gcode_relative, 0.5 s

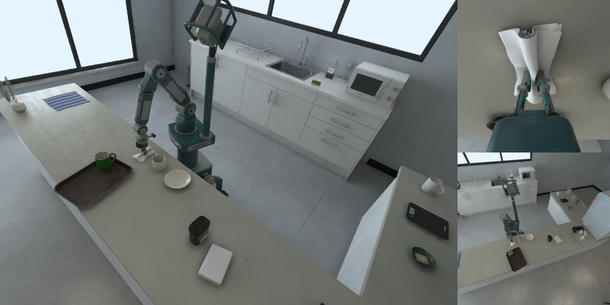R 366 62 14, 0 0 -100, -37 93 0, 7. Base. Camera 705 1261 1052, -52 -57 -64, -80 59 12

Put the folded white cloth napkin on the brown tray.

G91 G1 X-1.0 Y0.2 Z49.8 A0.0 B0.0 C0.0 S6.6
